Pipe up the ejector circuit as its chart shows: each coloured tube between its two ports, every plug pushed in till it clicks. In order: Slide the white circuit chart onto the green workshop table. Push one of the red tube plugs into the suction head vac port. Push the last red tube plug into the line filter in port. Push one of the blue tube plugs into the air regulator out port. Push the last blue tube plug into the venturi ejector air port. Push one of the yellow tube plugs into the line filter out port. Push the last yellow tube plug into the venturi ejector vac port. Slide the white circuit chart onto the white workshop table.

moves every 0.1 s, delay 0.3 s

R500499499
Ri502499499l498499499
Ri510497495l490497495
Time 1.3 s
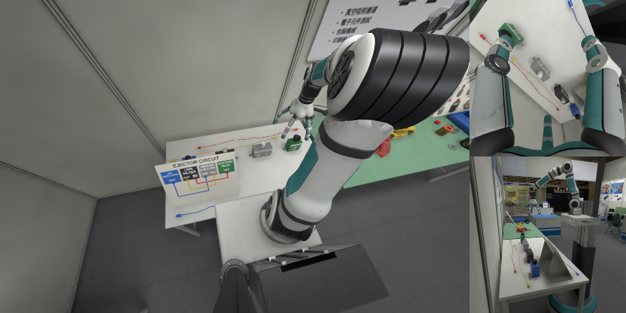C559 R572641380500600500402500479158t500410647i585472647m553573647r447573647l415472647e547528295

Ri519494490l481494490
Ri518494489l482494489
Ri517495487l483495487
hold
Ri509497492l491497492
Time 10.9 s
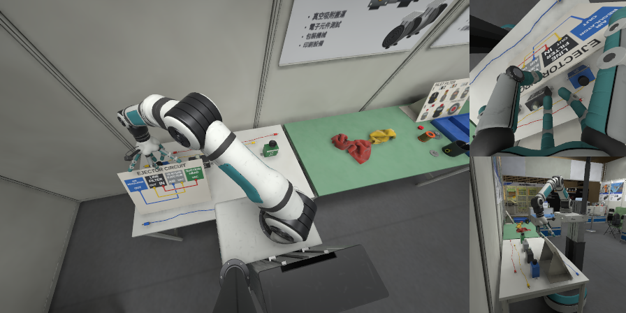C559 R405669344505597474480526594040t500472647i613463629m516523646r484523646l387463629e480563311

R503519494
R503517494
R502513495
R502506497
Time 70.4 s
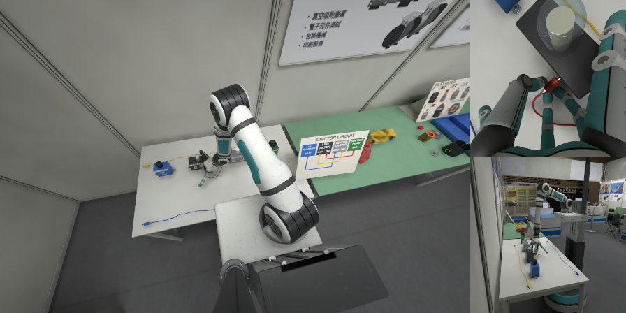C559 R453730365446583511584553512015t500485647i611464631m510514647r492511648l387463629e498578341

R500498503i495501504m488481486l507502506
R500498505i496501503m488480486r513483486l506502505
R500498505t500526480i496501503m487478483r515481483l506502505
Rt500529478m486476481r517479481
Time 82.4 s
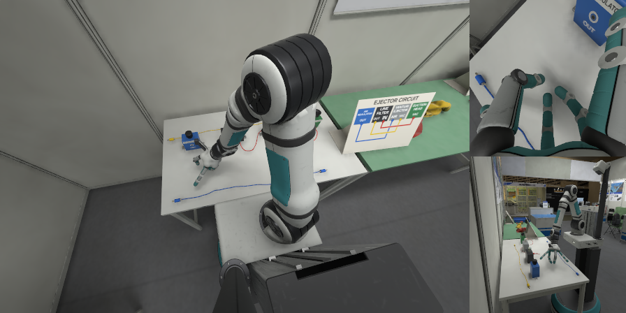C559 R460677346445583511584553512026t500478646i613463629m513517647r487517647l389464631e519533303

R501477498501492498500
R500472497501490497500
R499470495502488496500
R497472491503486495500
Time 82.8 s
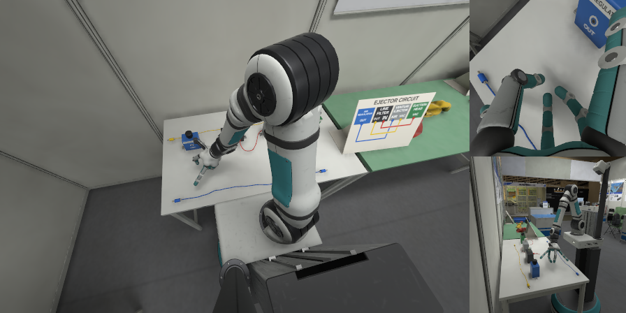C559 R460674346446584509584552515026t500478646i613463629m513517647r487517647l389464631e521532301

R495477487503484495500
R494482485504483495500
R493487483504483496500
R492491480504483496500
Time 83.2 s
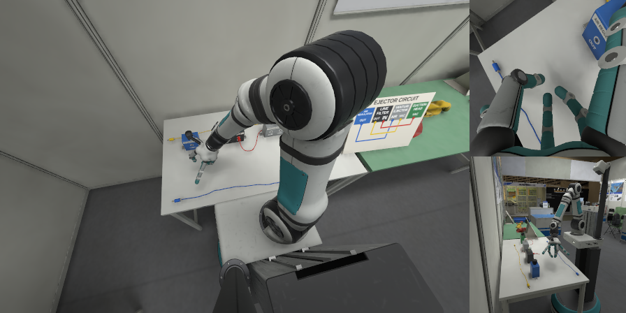C559 R459662344450587502583547532026t500478646i613463629m513517647r487517647l389464631e527528291

R492493480505483496500
R491496479505483496500
R491498478505484496500
R491499477505484496500
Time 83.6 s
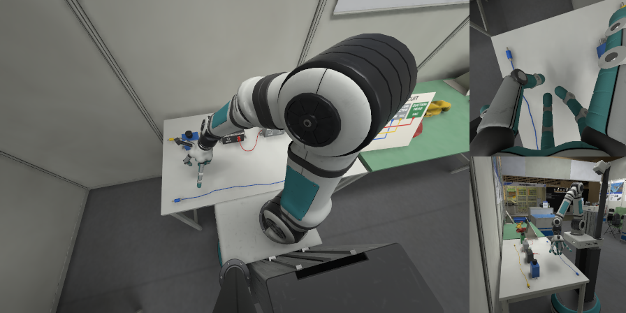C559 R455656336457590496574538555026t500478646i613463629m513517647r487517647l389464631e530527285

R490499477504483497500
R490499478504483497500
R491499478505484496500
R491499477505484496500
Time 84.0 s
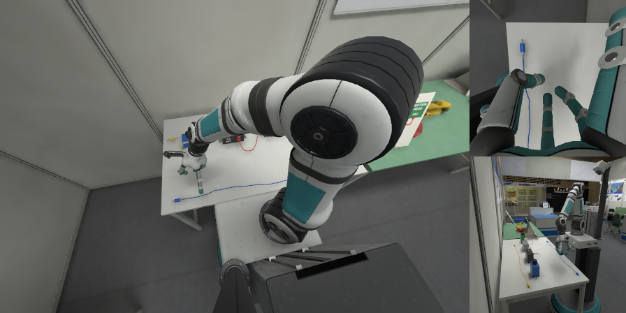C559 R451655326464593493560528575026t500478646i613463629m513517647r487517647l389464631e529526282

R491501477505483497500
R491503478505483497500
R491506479505484497500
R492510480505484497500
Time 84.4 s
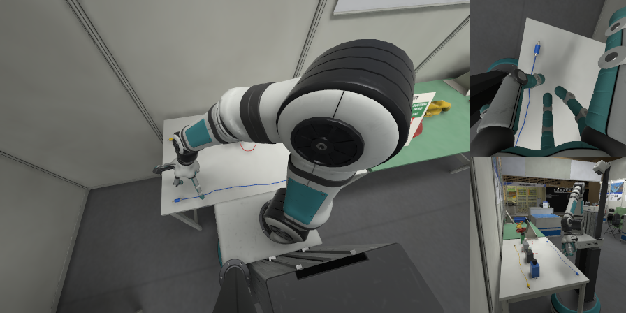C559 R446655316472596492539519590026t500478646i613463629m513517647r487517647l389464631e528526281

R493516481505483497500
R494524483505484498500
R495531488504486499500
R498536493504488499500
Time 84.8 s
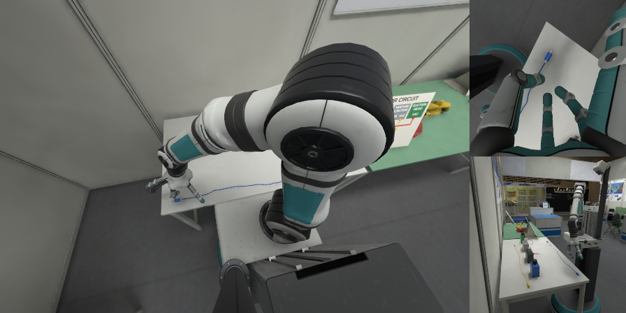C559 R442658307479598494516509598026t500478646i613463629m513517647r487517647l389464631e523527281

R500534497503491500500
R501524499502495501500
R501513500501497501500
R501505500
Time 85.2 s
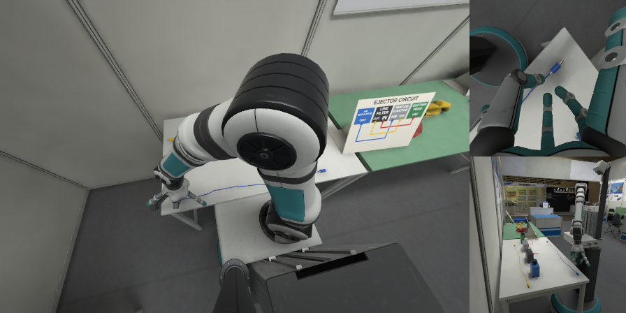C559 R440672301483599497494502600026t500478646i613463629m513517647r487517647l389464631e511531283

R501501500500500500500
hold
hold
R496502502
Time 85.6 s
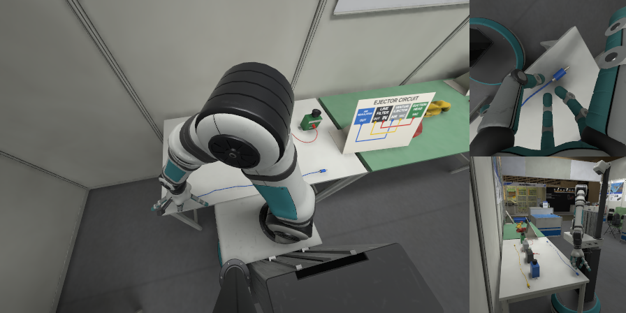C559 R440679301483598498488500599026t500478646i613463629m513517647r487517647l389464631e505533285

R491506504
R488510505
R489511504
R494511503
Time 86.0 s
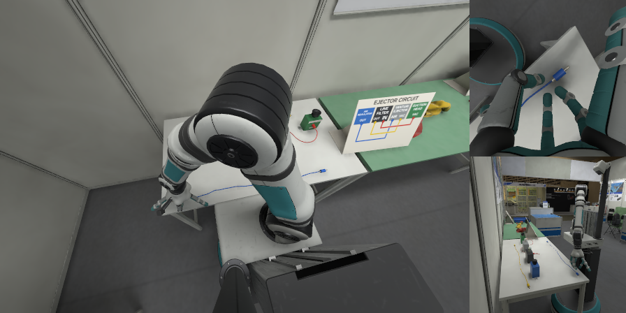C559 R439680302483598498488500599026t500478646i613463629m513517647r487517647l389464631e504534285

R498510501
R500510500
R500509500
hold
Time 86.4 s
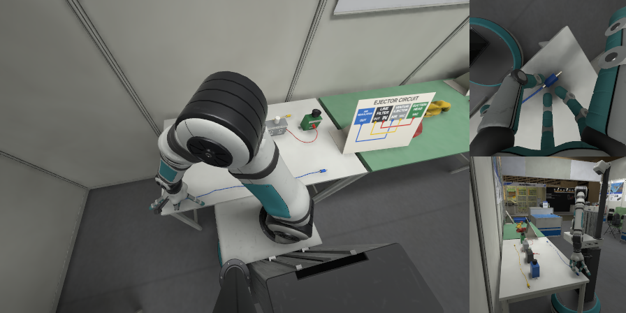C559 R435685303483599498488500599026t500478646i613463629m513517647r487517647l389464631e498538287

hold
R501502499t500503501m497497500r500500502l499500499
Rt500504501m497496500r501498502
Rt500505500m497496499
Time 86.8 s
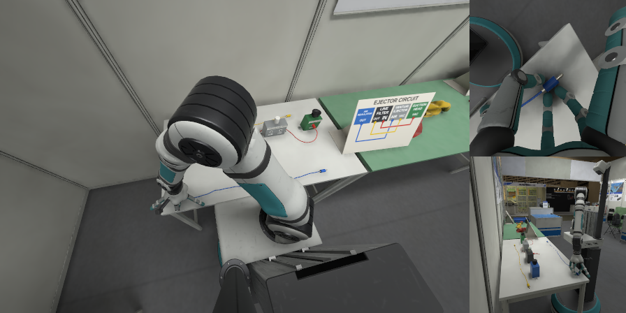C559 R434688304483599498488500599025t500478646i613463629m513517647r489515645l389464630e495539288

Rt500506500m496495500r502497501
Rt500506500m497496500r502497501
Rt500500499m500500499r500499501
Rt500512492i498501502m493490492r505492494l500500499
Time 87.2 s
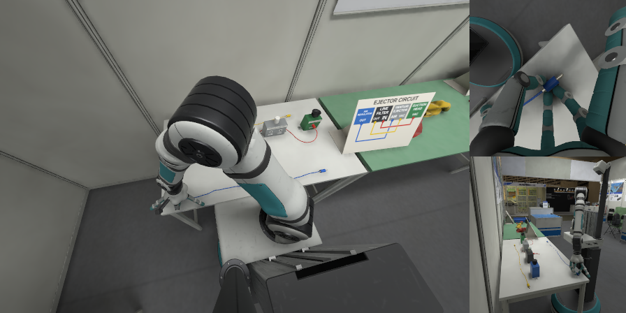C559 R434688304483599498488500599018t500482647i613463629m510514647r491513646l389464631e495539288

Rt500524483i494502505m487481485r511484487l502501502
Rt500531475m483477479r515478480l505502505
Rt500530476i494502505m484477480l508502506
Rt500529477i494502505l508502507
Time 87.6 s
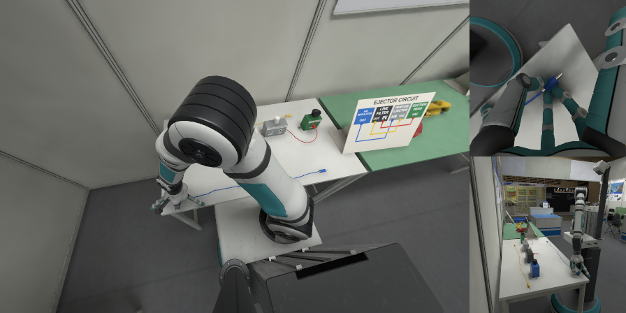C559 R434688304483599498488500599012t500485646i613463629m508511646r493511646l389464631e495539288

Ri494502505l506502505
Ri494502504
Ri494502504
Ri493502504
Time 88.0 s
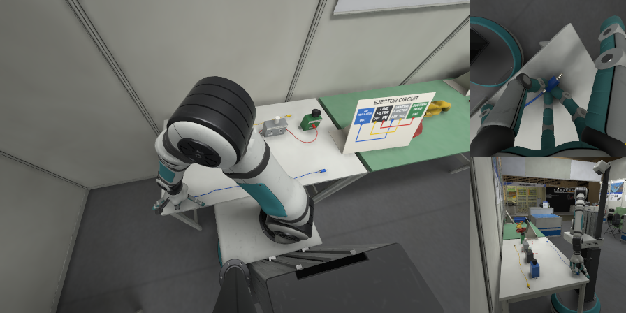C559 R434689304484599498488500599009t500488645i605466635m507511645r494510645l390464631e495540288

R501497500500501502500i493502504
R501490500499503502500i493502504
R500476500497505502500i494502503l506502505
R501461500496508501500t500524482i495502503m487480484r512482485l506502505
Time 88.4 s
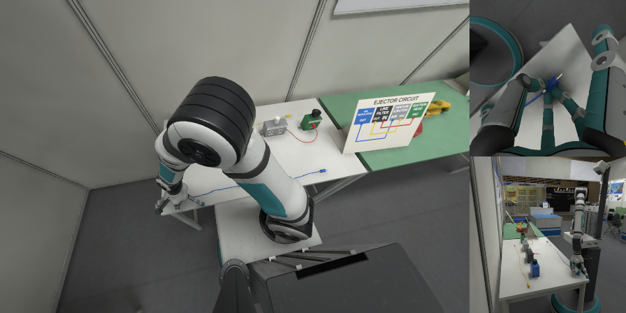C559 R434689304484599498488500599009t500488645i598468641m507511645r494510645l390464631e495540288

R502452502494510501500t500520486i496501502m489483487r510485488l506502504
R502450505493512501500t500523483i498501501m487481485r511483486l506502504
R501456510492514502500t500526480m485479482r513480483
R501467516491516503500t500529477m484477480r514478481l505501503
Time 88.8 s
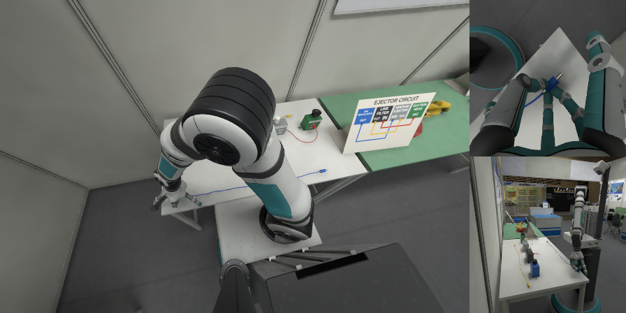C559 R434678304482598495496504600009t500487645i590471645m507511645r494510645l396467637e503535286

R502477521491516503500i501500499
R502485524491515503500t500527480m485478482r513480483l504501502
R502491526492516504500t500522485i499500500m488482486r510484487l503501502
R503496527492516505500t500520486m489483487r510485488
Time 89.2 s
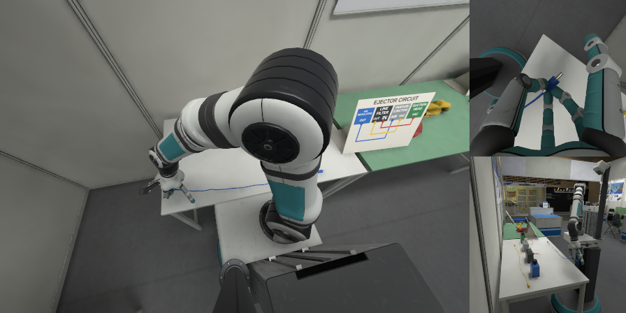C559 R434660308477596488517516597009t500488645i588472646m507511645r494510645l402468641e516529284

R504499527492516505500t500523483i500499500m487481485r511483486l502501501
R505500528493516505500t500526480m485479482r513480483l500500499
R506500528493516506500t500529477i501500500m484477480r514478481l499500499
R508499527493516507500l501500500
